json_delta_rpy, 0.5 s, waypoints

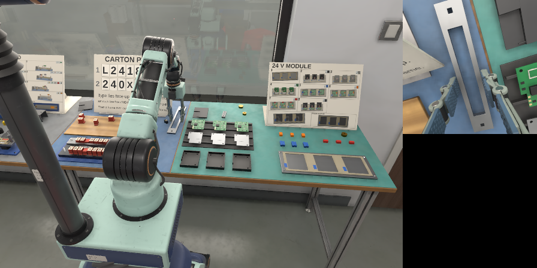R 674 31 15, 1 -1 -100, -5 -100 0, 42. Base. Camera -451 -235 746, 80 10 -59, 11 -99 -2

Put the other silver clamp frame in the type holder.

{"arm": {"position": {"x": -0.1, "y": 0.0, "z": 15.0}, "rotation": {"roll": 0.0, "pitch": 0.0, "yaw": 0.1}, "grip": 0.23}, "base": {"forward": 0.0, "left": 0.2, "turn_left": 0.0}}
